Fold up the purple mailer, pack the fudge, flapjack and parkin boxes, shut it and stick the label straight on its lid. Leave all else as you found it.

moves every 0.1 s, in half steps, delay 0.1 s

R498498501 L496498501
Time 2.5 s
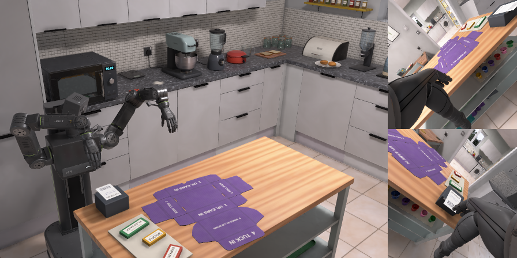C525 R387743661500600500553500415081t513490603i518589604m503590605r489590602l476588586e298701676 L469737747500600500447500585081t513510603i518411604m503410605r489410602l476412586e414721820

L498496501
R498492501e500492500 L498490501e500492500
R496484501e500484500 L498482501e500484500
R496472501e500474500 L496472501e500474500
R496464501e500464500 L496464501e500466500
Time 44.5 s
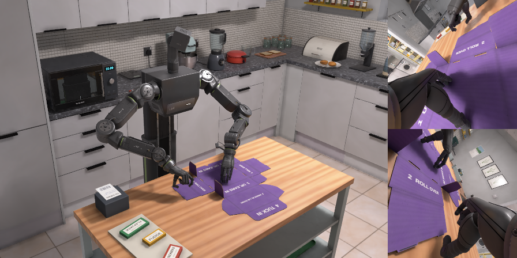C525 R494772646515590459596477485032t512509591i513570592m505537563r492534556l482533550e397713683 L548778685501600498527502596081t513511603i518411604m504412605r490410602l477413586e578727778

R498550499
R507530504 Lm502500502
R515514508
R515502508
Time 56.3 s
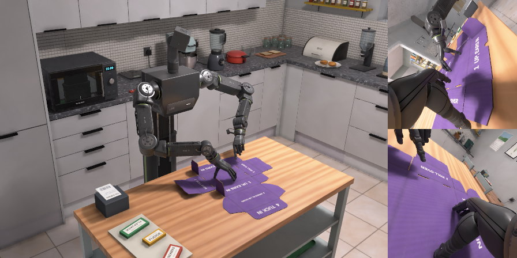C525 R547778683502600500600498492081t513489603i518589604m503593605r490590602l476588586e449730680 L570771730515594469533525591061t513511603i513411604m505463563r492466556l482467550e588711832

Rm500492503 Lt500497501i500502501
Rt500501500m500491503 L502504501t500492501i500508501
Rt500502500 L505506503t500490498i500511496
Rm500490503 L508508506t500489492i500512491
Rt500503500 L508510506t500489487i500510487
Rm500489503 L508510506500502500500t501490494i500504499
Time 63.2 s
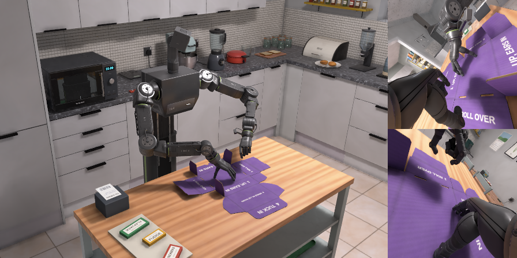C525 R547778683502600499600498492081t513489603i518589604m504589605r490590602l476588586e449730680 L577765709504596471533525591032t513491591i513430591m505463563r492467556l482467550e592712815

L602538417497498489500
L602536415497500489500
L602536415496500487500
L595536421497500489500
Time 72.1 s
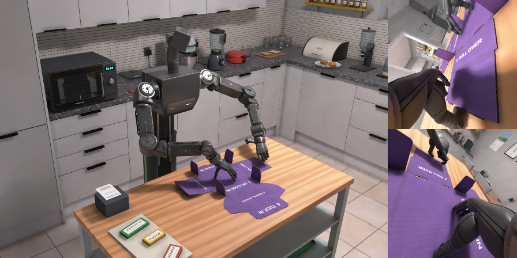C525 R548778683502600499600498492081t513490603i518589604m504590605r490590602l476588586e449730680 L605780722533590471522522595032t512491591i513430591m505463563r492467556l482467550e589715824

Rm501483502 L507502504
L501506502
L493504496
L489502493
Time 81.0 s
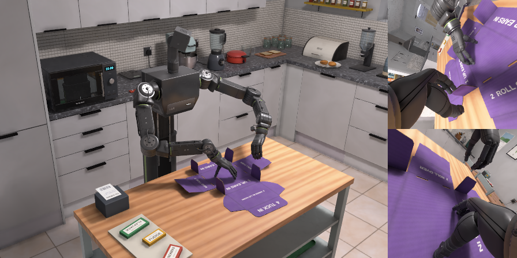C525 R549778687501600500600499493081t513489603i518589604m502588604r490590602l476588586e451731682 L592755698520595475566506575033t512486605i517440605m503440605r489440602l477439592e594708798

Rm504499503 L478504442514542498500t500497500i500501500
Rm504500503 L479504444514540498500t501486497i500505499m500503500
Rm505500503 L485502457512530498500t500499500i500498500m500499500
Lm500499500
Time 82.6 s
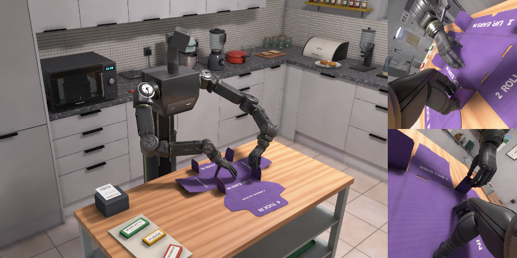C525 R549778687502600500600498493081t513489603i518589604m504591605r490590602l476588586e451731682 L588765689514597480587498550018t513475604i517445605m504444605r489443602l477441592e587711778

Rm502496502 Lt500497500i500503500m500505500r500505500l500505500
Rt500501500 Lt500495500i500505500m500506499r500505500l500506500
Li500505500m500506500r500505500l500506500
Lt500497500i500504500m500505500r500505500l500506500
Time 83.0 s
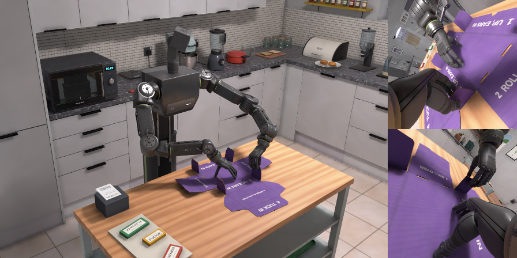C525 R549778687502600500600498493081t513489603i518589604m504590605r490590602l476588586e451731682 L589765689514597480587498550014t513474604i517447605m504448605r489447602l477446592e587711778

Lt500496500i500505500m500505500r500505500l500506500
Lt500496500i500505500m500505500r500506500l500506500
Rm501495503 Lt500496500i500505500m500505500r500506500l501505500
Lt500496500i500505500m500504500
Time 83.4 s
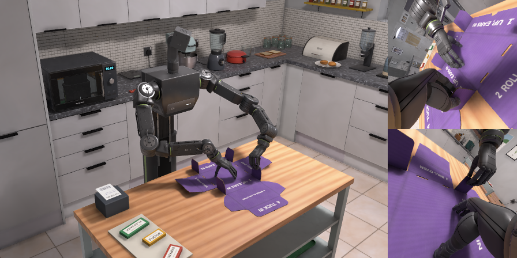C525 R549778687502600500600498493081t513489603i518589604m504591605r490590602l476588586e451731682 L589765689514597480587498550004t513470604i517453605m503454605r489454602l476453592e587711778

Lt500499500i500502500m500501500r500504500l500503500
Lt501486495i500507497m500503498r500504500l500503500
Lt503473486i499513493m501507495
Lt505466479i499517490m501509494r502506497
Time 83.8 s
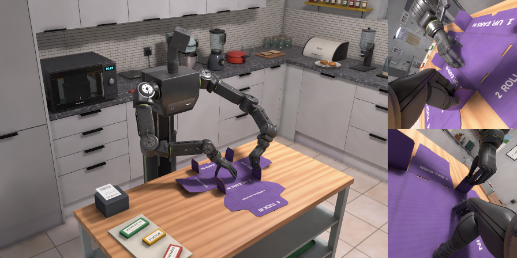C525 R549778687502600500600498493081t513490603i518589604m503590605r490590602l476588586e451731682 L589765689514597480587498550000t513468604i518456605m503457605r489459603l477458592e587711778

Lt505468480r502506497
Lt504468481i499518491m500510495r502508496l500501500
Rm502495502 Lr501507496
Li499517491
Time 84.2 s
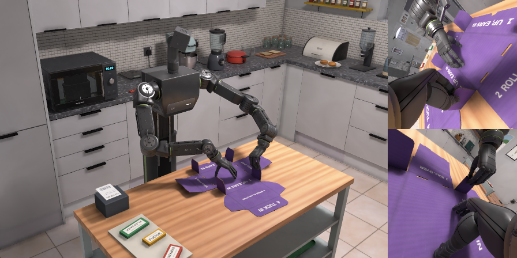C525 R549778687502600500600498493081t513490603i518589604m503590605r490590602l476588586e451731682 L589765689514597480587498550000t513466604i517456605m506457605r490459603l477459592e587711778

hold
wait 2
L494496508498500499500
L488492516
Rm501494503 L483490526495500497500
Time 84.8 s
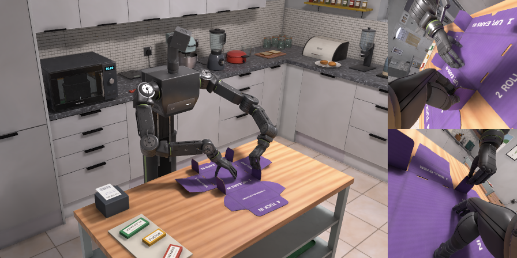C525 R549778687502600500600498493081t513490603i518589604m504590605r490590602l476588586e451731682 L588765689514597479587498550000t514467604i518457605m507457605r489459602l477460592e587711778

L480490531495500497500t504467480i498516492m497510494
L477496534493500496500
L475500535493500496500
L471508536493500496500
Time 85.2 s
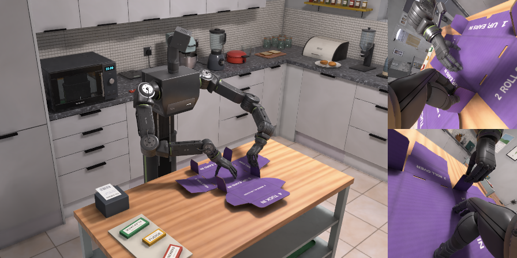C525 R549777688502600500600498494081t513490603i518589604m506588605r490590602l476588586e451731682 L586764693516596476587498549000t514467604i518457605m507458605r490460602l477460592e590712785

Rm498498502 L468514539493500496500
Rm496499502 L467524541492500494500i498517491r501503498
Rm495499502 L467534543492500494500
Rm495500502 L467546543492500494500e503510551
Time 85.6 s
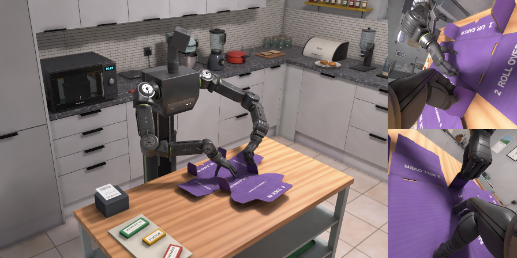C525 R549777688502600500600498494081t513490603i518589604m507587606r490590602l476588586e451731682 L581765700520593470587497550000t514466604i517456605m507458604r490462601l477460592e592713796

L469556543493500496500t504468481i499519490m498508496r500501500
Rm496501501 L471568536494502495500
Rm495502501 L477570528495502497500
Rm495505501 L485560519
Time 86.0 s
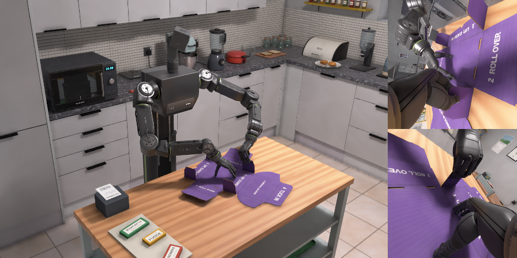C525 R549777688502600500600498494081t513490603i518589604m505585606r490590602l476588586e451731682 L577769705524590464586497551000t515467604i517456605m506460603r490463600l477460592e592714802

L492542509
Rm496507501 L502514493507502504500
Rm496508501 L510492478512502507500
Rm496509501 L519472461516500510500
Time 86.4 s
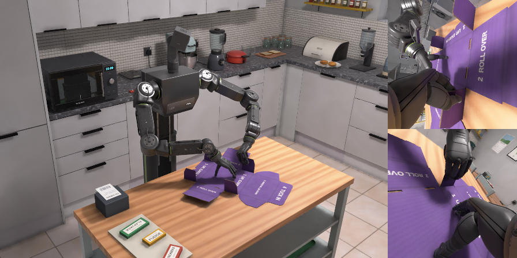C525 R549777689501600500600499494081t513490603i518589604m503585605r490590602l476588586e451731682 L577771707524590464586497550000t518468604i517458604m505463602r490463600l477460592e592714802

Rm496510500 L528460454516500510500t499473487i500512494m499502499r500501500
L524462463t499492497i500506497m499502498r500501500
Rt500499500 Lt499503500i501502499m500502498r500499500
R491518505500500508500m500496502 Lt498505500i502501499m500502498r500498500l500498500
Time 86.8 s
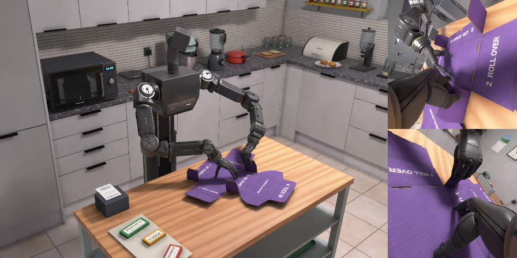C525 R549778687501600500600499494081t513491603i518589604m499597604r490590602l476588586e451731681 L581767700519594471587498550000t520466604i516456605m505460603r490464600l477460592e592713795

Rm502495502 L498488501t498504500i500500499m500500499r500497500l500497500
Rt500497499m504492503 Lt499502500i500498500m501499500r500496500l500497500
Rm505490503 Lt497504500i500493500m501492501r500490501l500492500
Rm505489503 Lt495509500i500487501m501488502r500488501l500486500
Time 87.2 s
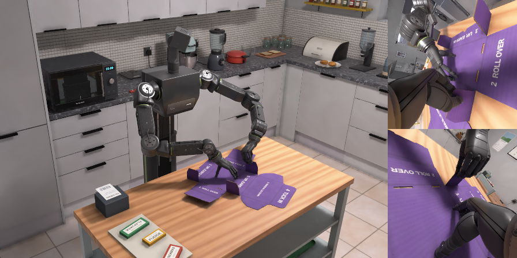C525 R549778688500600499600500493081t512492604i518590604m498598604r489590602l476588586e451731682 L581765700519594471587498550001t519472604i517456604m506460602r490461600l477457592e592712795

Rt501496498m506487503 Lt495507500m499490501r499486501
Rm506486503 Lt497503500i500493501m498491502r499490501l500494500
Rm506484504 Lm498494501l500496500
R492516502m505483504 Lt499499500m498496501
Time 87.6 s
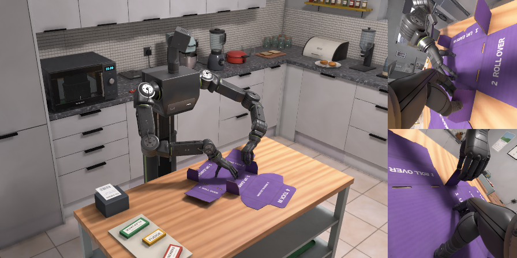C525 R549778687501600499600499493081t513490603i518589604m499597603r490590602l476588586e451731682 L581765700519594471587498550021t514479604i517444605m505447604r490445602l477444592e592712795

Rt500499500i499499500m506482504 L499496502t499501500i500498500m499497500r500498500l500496500
Rt500501501m506480504 L495472506t499501500
Rt500503501i499500500m506479504 L491444513m500498500r500498500
Rt500504501m506479503 L478438532
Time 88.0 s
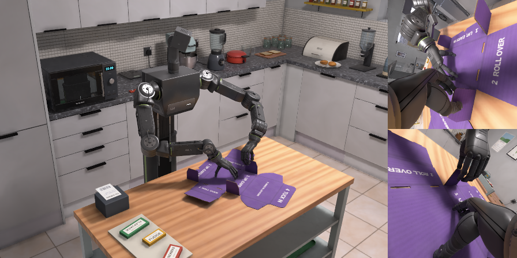C525 R549778687501600499600499493081t513488602i518588604m501596604r490590602l476588586e451731682 L581764701519594471587498550024t513479604i517442605m504443605r489442602l477440592e592712796

Rt500505501m506478503 L465448550499500498500
Rt500505501m505477503 L453470573497500497500e513476569
Rt500505501m504477503 L444486586495500497500e508478583
Rm503477503 L437498596495500497500
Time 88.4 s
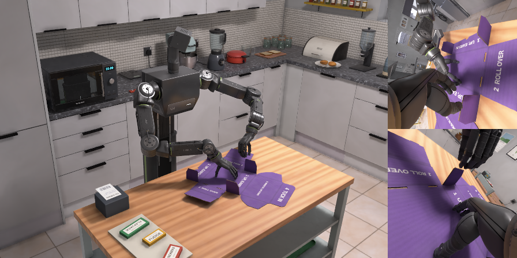C525 R549778687501600499600499493081t514491603i518589604m504593604r490590602l476588586e451731682 L576755707520593470586497550025t513480604i517442605m504442605r489441602l477440592e594708803

Rt499504501m503477503 L434502601495500497500
L433506602495502497500
Rt499501500 L435504597
L452504569498502499500
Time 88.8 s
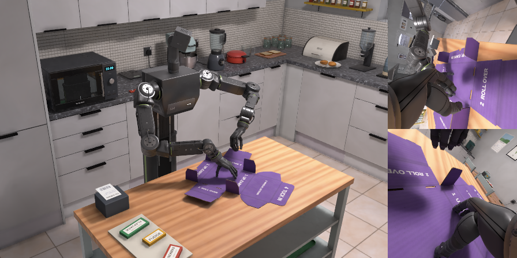C525 R549778688501600499600499493081t513494604i517589604m506589605r490590602l476588586e451731682 L566755723523592467586497551025t513480604i517442605m504442605r489441602l477440592e594704818

L472502538
Rm500482503
Rt500498500m500484503
Rt500496500
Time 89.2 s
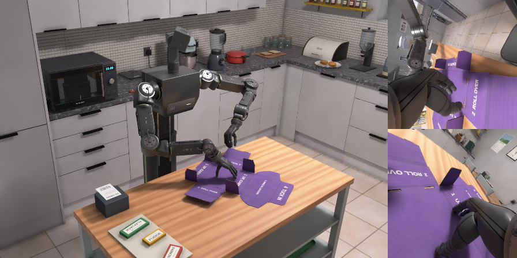C525 R549777688502600499600498494081t513493603i517589604m506586605r490590602l476588586e451731682 L560755732523591466587497550025t513480604i517442605m504442605r489441602l477440592e593703826

Rm500486502
Rm499486502
Rm499487502
R494520495503508510500m499488503
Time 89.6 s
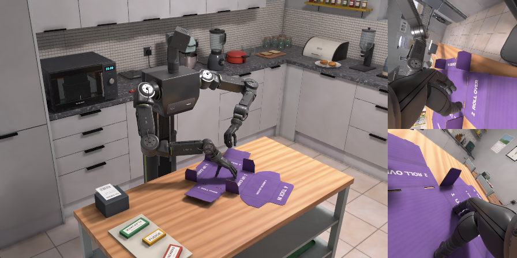C525 R549777688502600499600498494081t512490603i517589604m506586606r490590602l476588586e451731682 L560756732523591466587497550025t513480604i517442605m504442605r489441602l477440592e593703826

R499516490503520510500m499489503
R502516485503528510500
R503516482503534510500m498491502
R501518481503536510500m497494502
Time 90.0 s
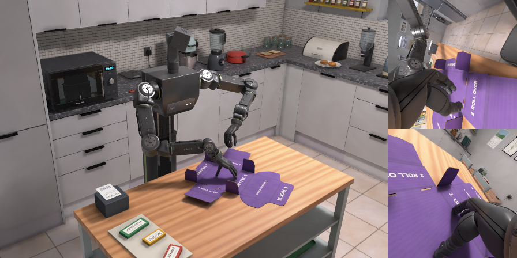C525 R550777687502600500599498485081t512490603i518588604m507583607r490590602l476588586e452732682 L560755732523591466587497550025t513480604i517442605m504442605r489441602l477440592e593703825

R499518482502536508500i500501500m497496502
R497518482502536508500m497499501
R497518482502536508500m496500501
R497518482502536508500m496502501
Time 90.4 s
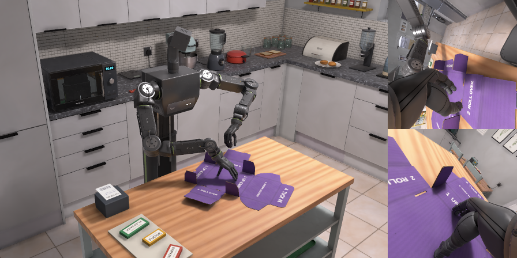C525 R551777685501600500594499466081t512490603i518588605m506582606r490590602l476588586e454734685 L560755732523591466587497550025t513480604i517442605m504442605r489441602l477440592e593703825

R497518484502536508500m495503501
R496518487502530508500m495504501
Rm495504501
Rm496503501
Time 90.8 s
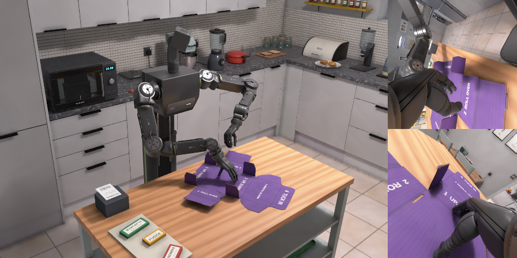C525 R552777683501600500587499450081t512490603i518588605m503587605r490590602l476588586e456735687 L560756732523591466587497550025t513480604i517442605m504442605r489441602l477440592e593703825

hold
Rm498501502
hold
L505500488502496501500
Rm499500501 L522500454507484508500
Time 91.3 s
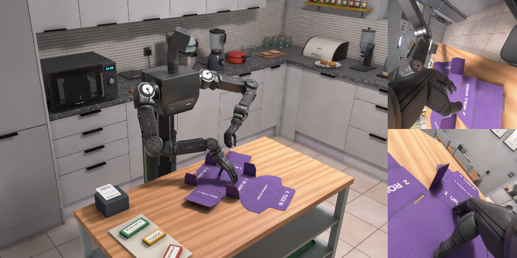C525 R552777683500600499586499449081t512490603i518588605m502590605r490590602l476588586e456736687 L560755732523591466587497550025t513480604i517442605m504442605r489441602l477440592e593703825

L540500419513472515500
L553500392517462520500
L559502384519458521500
Rm500499502 L560500382519458521500e500516389
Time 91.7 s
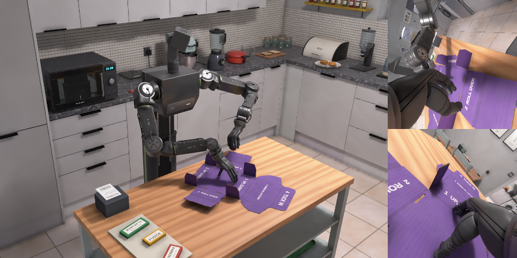C525 R552777683500600499586499448081t512490603i518588605m502590605r490590602l476588586e456736687 L565756723520594474580499560025t513480604i517442605m504442605r489441602l477440592e594706817

L559500384518458520500e496510389
L555504391518460518500e490506392
Rm500499501 L548510402515464516500
L538522424512472513500m500501500r500501500
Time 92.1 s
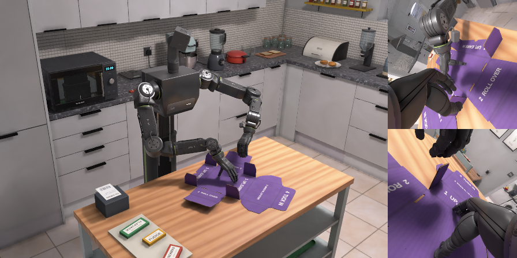C525 R552777683501600499586499448081t512490603i518588605m503590605r490590602l476588586e456736687 L576756703512599490562500578025t513480604i517442605m504442605r489441602l477440592e593709795

L526534448509480508500t500499500m499500500r500502500l500501500
L514548471t501491498i500504499m500502499
L507550488t500499500i501500500m500500501
Rm500499502 L503538495500498500500t501491498i500505499m500503500
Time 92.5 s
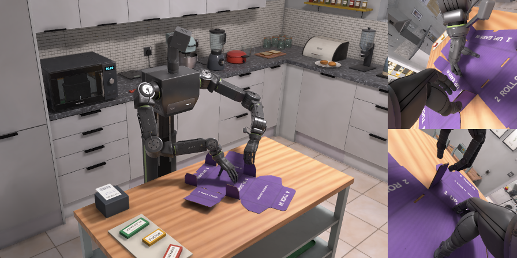C525 R552778682501600499586499448081t512490603i518588605m503590605r490590602l476588586e456736687 L580762694508600496554499584019t513475604i517444605m503443605r489443602l476441592e591711788

Lt499503501i500498501m500499501
Li500499501m500501500
Lt499501501i500501501m500504500r500504500l500504500
Rm500498502 Lt500497501i500505500m500506500r500505500l500506500
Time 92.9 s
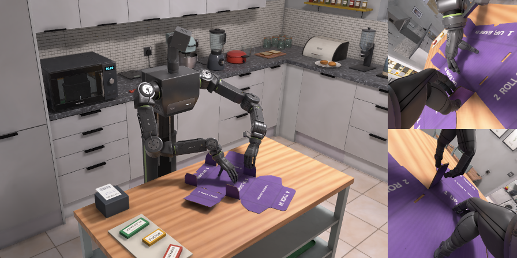C525 R552777682500600499586499448081t512490603i518588605m503590605r490590602l476588586e456736687 L580765694508600496553499585021t513476604i518443606m503443605r489443602l476441592e590713787

Lt500496500i500506500m500505500r500505500l500506500
Lt500495500i500506500m500506500r500505500l501506499
Lt500495500i500506500m500506500r500505500l501507500
Lt500495500i500506500m500506500r500505500l500506500
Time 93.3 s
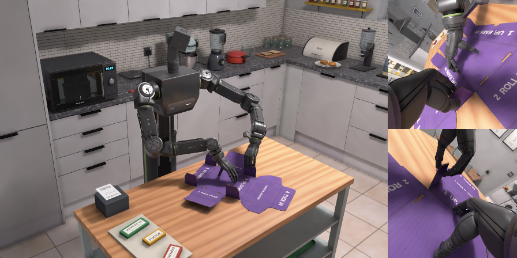C525 R552777682500600499586499448081t512490603i518588605m503590605r490590602l476588586e456736687 L580766694508600496553499585010t513472605i518449606m503450606r489449602l477448592e590713787

Lt500495500i500507500m500506500r500505500l500505500
Lt500495500r500505500l500504500
Lt500496499i500503499m500501499r500507500l500505500
Rm500497502 Lt502482492i499509496m500504497r500506500l500505500
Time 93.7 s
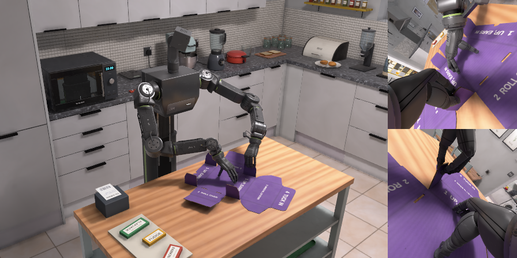C525 R552777682501600499586499448081t512490603i518588605m503590605r490590602l476588586e456736687 L580765694508600496553499585000t513469605i518455606m503456606r489455602l477455592e590712787

Lt504470483i499516492m501508495
Lt505465479i498519490m501509495r502506497
Lt505467480m501509495r502508496
Lt505467480i500520490m500510495
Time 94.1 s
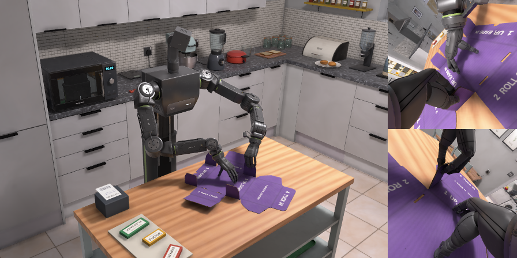C525 R552777682501600499586499448081t512490603i518588605m503590605r490590602l476588586e456736687 L580766694508600496553499585000t513466604i518456605m504457605r489459603l477460592e590713787

Li498519490r502507497
R500514500 L503500497500506500500
R502512501 L511500495500514500500
R505512503 L516500491500520500500
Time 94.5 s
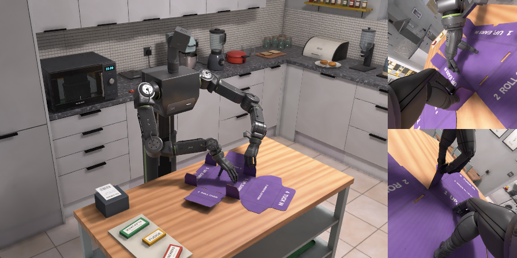C525 R552777682500600499585499448081t512490603i518588605m503590605r490590602l476588586e456736687 L580766694508600496555499584000t513467604i518457605m501458605r490459603l477460592e590713787

R503512503m501497502 L519500488500524500500
R502512506 L519500488500524500500
R498512507m502494502 L517498487500526500500
R498510509m502492502 L515500487500526500500
